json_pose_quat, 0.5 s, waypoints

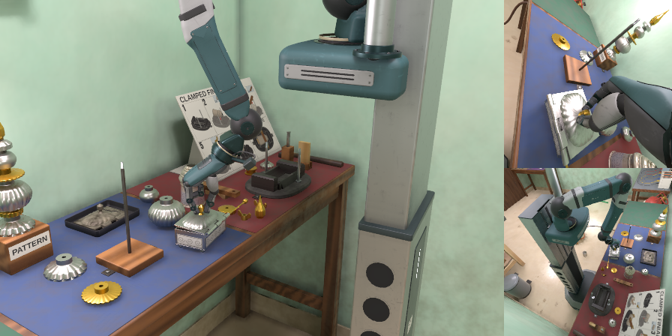R 333 193 88, 6 -8 -100, 76 65 -1, 3, tips 16 33 124, 16 57 125, 6 45 63. Base. Camera -310 1128 611, 44 -83 -35, -88 -47 1
{"arm": {"position": [0.333, 0.193, 0.088], "rotation": [0.042, 0.415, 0.909, -0.023], "gripper": 0.003, "thumb": [0.016, 0.033, 0.124], "index": [0.016, 0.057, 0.125], "middle": [0.006, 0.045, 0.063]}, "base": [0.000, 0.000, 0.000]}

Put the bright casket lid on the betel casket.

{"arm": {"position": [0.333, 0.193, 0.085], "rotation": [0.043, 0.415, 0.908, -0.023], "gripper": 0.000, "thumb": [0.018, 0.046, 0.120], "index": [0.018, 0.045, 0.121], "middle": [0.006, 0.044, 0.063]}}
